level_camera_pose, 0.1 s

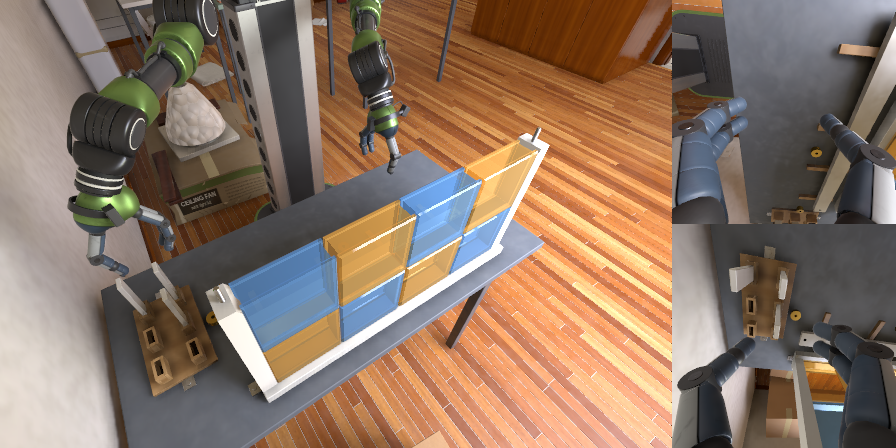R -365 481 370, 9 99 -7, 69 -1 73, 64, tips 0 -41 145, 12 40 147, -12 40 147. L 97 554 733, -1 100 2, 53 3 -85, 81, tips 0 50 145, 12 -49 147, -12 -48 146. Base. Camera 706, -2 74 67, 100 3 0
R409620343509599493569499573064t500500500i500500500m500500500 L524639433499600502553503415081t500500500i500500500m500500500 B500500500

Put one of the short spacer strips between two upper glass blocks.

R393627341510599491579498561064t500501500 L524639433499600502553503415082
